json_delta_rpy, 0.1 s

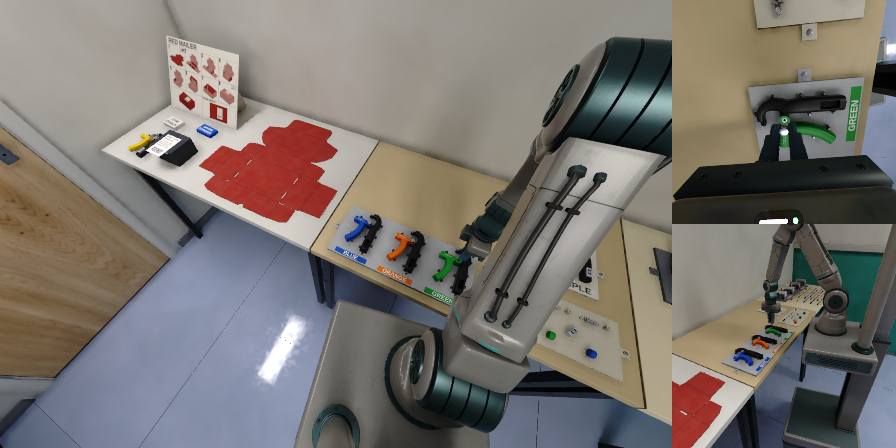R 419 -99 896, 0 -1 -100, -98 18 -1, 12. Base. Camera -9 170 1563, 53 16 -84, 29 -96 0

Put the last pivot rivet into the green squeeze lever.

{"arm": {"position": {"x": -0.6, "y": 0.4, "z": -7.2}, "grip": 0.00}}
